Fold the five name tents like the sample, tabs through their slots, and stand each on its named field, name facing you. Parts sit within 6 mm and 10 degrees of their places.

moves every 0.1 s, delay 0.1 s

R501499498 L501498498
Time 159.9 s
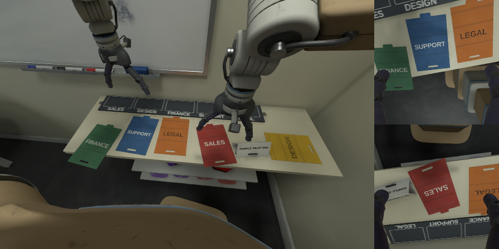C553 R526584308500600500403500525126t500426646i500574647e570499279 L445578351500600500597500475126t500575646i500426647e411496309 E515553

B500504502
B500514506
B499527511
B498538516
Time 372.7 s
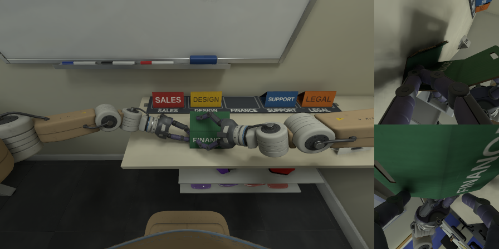C550 R510599328431553550499568426070t500456646i500543646e613542289 L505608329593537499535412534000t500483641i500474658e400561292 E500550

R499504505483504494500 Lt500480483i500510499
R499505504482503494500t500501500 Lt500474485i500514499
R499505503482503494500 Lt500480481i500511499
R499505502482503494500t500501500i500499500 Lt500484482i500509500
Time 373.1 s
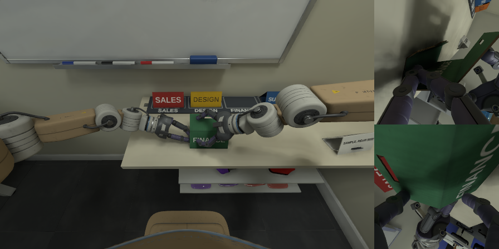C550 R510601331439570538499547412071t500455646i500543646e605532294 L505607329593536499534412533000t500479642i500471658e400561292 E500550

R499505502482502494500t500504500i500494500 Lt500479485i500512499
R499506502482502494500t500507499i500489499 Lt500485483i500509500
R500506501483501495500t500509499i500486498
R500505500484501495500t500511499i500486498 Lt500484480
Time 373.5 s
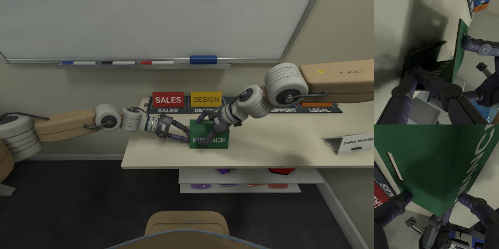C550 R510604331446582520499523403060t500460646i500536646e597527298 L505607329593536499534412533000t500479641i500471658e400561292 E500550

R500503499490501497500t500507500i500492500 Lt500483482
R500501499496500499500i500493500 Lt500482482i500507500
Rt500502500i500496500
Rt500501500i500498500 Li500506500
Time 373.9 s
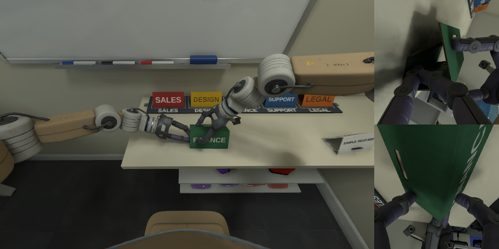C550 R510605331449586509499510400051t500465646i500533646e592526300 L505608329593536500534412533000t500481640i500473658e400561292 E500550

Rt500500501i500499500 Lt500482482i500505500
Rt500499500i500500501 Lt500479479
Lt500481481
R500501498i500501500 Lt500482482
R500502497
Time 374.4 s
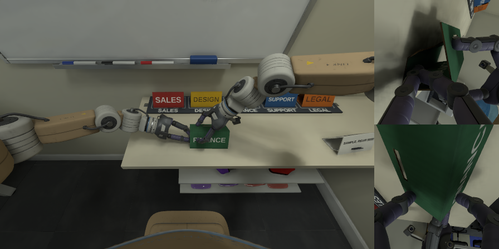C550 R510605331449586509499510401054t500463646i500534647e592526300 L505608329593535500534412533000t500482640i500474658e399561292 E500550

R500504495
R500505494e500501501
R500505494i500501500 Lt500480480
R500504496 Lt500475485i500505500
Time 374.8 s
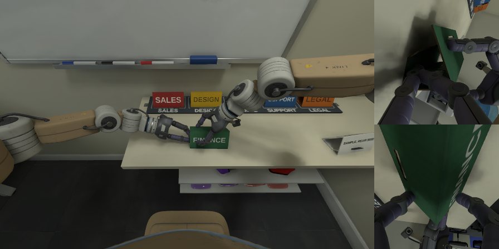C550 R510607330449586510499510401055t500462646i500534646e592527300 L505608329594535500534412533000t500481640i500474658e399561292 E500550

R500504496t500502500i500497500 Lt500481481
R500503496t500506500i500491499 Lt500482480
R500503496 Lt500484481i500512499
R500504495t500507500i500492499
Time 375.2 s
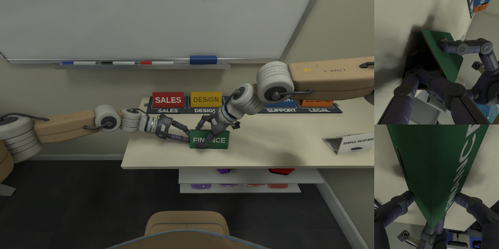C550 R510609328449586510499511401051t500463646i500531646e592528300 L505608329593536500534412533000t500480640i500473658e399561292 E500550

R500504496t500506499i500495499 Lt500483482
R500503497 Li500508500
Li500509500
Rt500507499i500497500 Lt500481481
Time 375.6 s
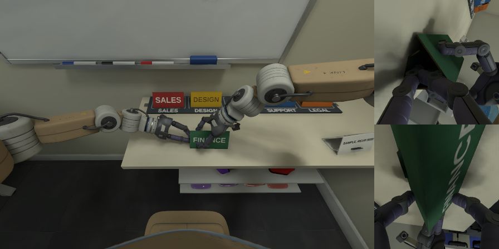C550 R510610328449586510499511401048t500463646i500528645e592528300 L505608329593536500534412533000t500481640i500474658e399561292 E500550

Lt500483483i500506500
L499500499t500482482i500505500
L491494499t500482482
R500503498 L481487499i500505500
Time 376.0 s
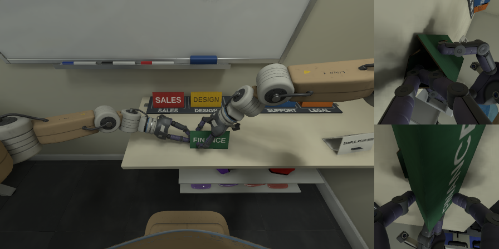C550 R510610328449586509499510401048t500464646i500529646e592528300 L504607328593536500534412534000t500481640i500473658e399561291 E500550

L471483499t500483484i500506500
R500502500499500499500 L466476500t500487488i500507500
R500499503495500499500 L462465500t500489489i500507500
R500497511493500499500 L460462500t500489490i500507500e473472489
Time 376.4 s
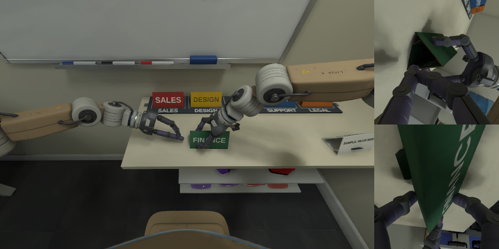C550 R510610328450586507499508400046t500467645i500529646e592528300 L491599328593538500535413534000t500479639i500467658e389555288 E500550

R500497523t500504500i500492499 L457470502499500501500
R500498532499499500500i500491498 L454477503499500502500t500488489
R500498535t500504500i500491499 L454480504500500502500t500488489
R500499535 L462483503500500502500t500489491
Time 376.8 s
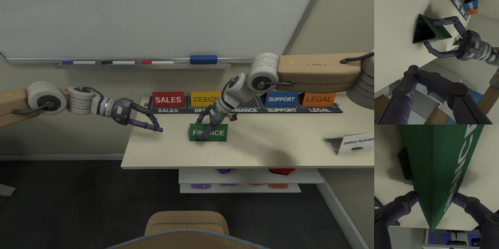C550 R510609338450587502500502400043t500468646i500528646e586528301 L472587329592539501537414534000t500479639i500466658e378545281 E500550

R501500535500500500500t500506499 L480490501t500488490
R501500529t500503499i500496499 Lt500489491
R501499516501500500500t500501500i500499500 L501499500
Rt500497500i500501500 Lt500490492
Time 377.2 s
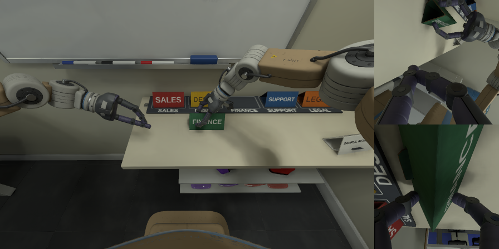C550 R510609352450587501501501400043t500468645i500528646e574530303 L464584330591541500538414535000t500479639i500466658e374541277 E500550

Rt500495500i500503500 Lt500488490
Rt500493500i500507500 Lt500488491i500508499
Ri500508500 Lt500490492i500508499
Rt500499500i500506500 Lt500489491i500509499
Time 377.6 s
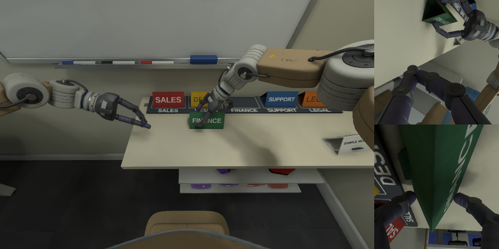C550 R510609352450587501501502400053t500463646i500533646e573530303 L464584330591541500538414535000t500479640i500465658e374541277 E500550

Ri500503500 Lt500486488i500510498
R501492499502498498500t500492500i500510500 Lt500490492i500510498
R501476498506493494500t500479500i500521500 Lt500491493i500509498
R501465497511488490500t500470500i500531500 Lt500491493i500511498
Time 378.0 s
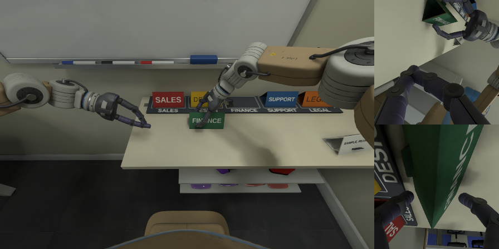C550 R510607352452588502504505400067t500457646i500541647e573529303 L464584330591541500538414535000t500476638i500467657e374541277 E500550

R502469496513485487500t500465496i500533496 Li500512498
R503478495514484485500t500469490i500537487 Lt500493494i500512499
R504485495514483484500t500476488 Lt500491491i500511499
R505490494514483485500t500489493i500516491 Lt500493493
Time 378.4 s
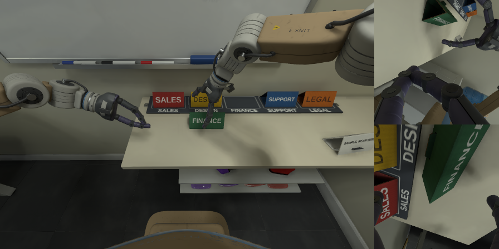C550 R511595352469594512528521406126t500416640i500583641e569515301 L464584330591540500538414535000t500474637i500467656e374541277 E500550

R506493493515483485500t500494496e486478491 Li500511500
R506494493515483485500t500499499 Lt500494494i500512500
R506494493515483485500t500498498
R506495494515483484500t500499499 Lt500493493i500511500
